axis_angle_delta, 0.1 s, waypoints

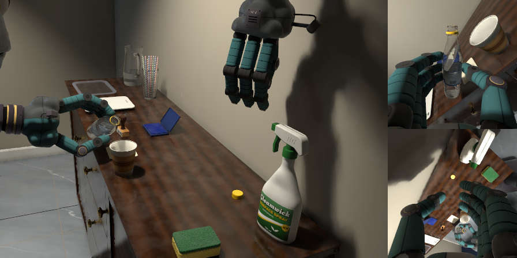R 874 -376 307, 0 0 -100, -98 21 0, 40, tips 0 -35 232, 37 32 234, 0 33 235, -37 33 235. L 908 99 110, 73 -64 -22, -49 -27 -83, 51, tips 0 41 231, 37 -37 234, 0 -38 234, -37 -38 234. Camera 42 -506 548, 87 30 -39, 35 -94 6

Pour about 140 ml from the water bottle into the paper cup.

right position: 0.0 -0.1 -0.1; rotation: -0.84 0.26 -0.47 0.6; gripper: 4.0; thumb: 0.0 0.0 0.0; index: 0.0 0.0 0.0; middle: 0.0 0.0 0.0; ring: 0.0 0.0 0.0
left position: -0.4 0.1 -0.4; rotation: 0.85 -0.53 -0.01 13.4; gripper: 3.6; thumb: 0.0 -2.0 -0.6; index: 0.0 0.9 -0.2; middle: 0.0 1.0 -0.2; ring: 0.0 1.0 -0.3
